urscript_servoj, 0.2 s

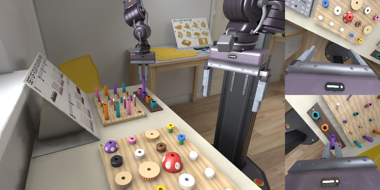R joints 67 72 -124 112 -38 -25 82, 267 -325 832, 0 0 -100, 62 -78 0, 14. L joints -4 -6 -4 106 -26 -104 29, 420 143 928, 0 0 -100, 0 -100 0, 110. Torso joints 875. Camera 856 304 1133, -61 -67 -42, -73 69 -3
servoj([1.1652, 1.2531, -2.1568, 1.9515, -0.6597, -0.4335, 1.4266]) # right
rq_move(223) # right
servoj([-0.0630, -0.1025, -0.0697, 1.8482, -0.4557, -1.8153, 0.5076]) # left
rq_move(0) # left
set_torso([0.875])

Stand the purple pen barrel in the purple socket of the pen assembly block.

servoj([1.1473, 1.2330, -2.1577, 1.9260, -0.6399, -0.4289, 1.4227]) # right
rq_move(255) # right
servoj([-0.0617, -0.1025, -0.0696, 1.8466, -0.4555, -1.8157, 0.5073]) # left
